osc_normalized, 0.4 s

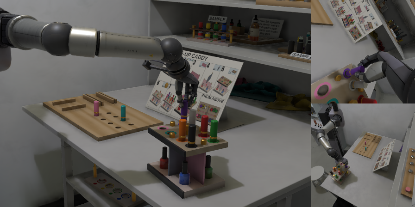R 232 -664 968, 0 0 -100, 98 -19 0, 13, tips 13 25 104, 19 51 105, 5 51 106, -9 36 47. Base. Camera -838 -1145 1327, 84 46 -30, 48 -88 2

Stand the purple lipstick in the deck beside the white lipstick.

[-0.002, 0.003, -0.063, -0.011, 0.002, 0.000, 0.99, 0.000, 0.000, 0.000, 0.000, 0.000, 0.000, 0.000, 0.000, 0.000, 0.000, 0.000, 0.000, 0.000, 0.000, 0.000]
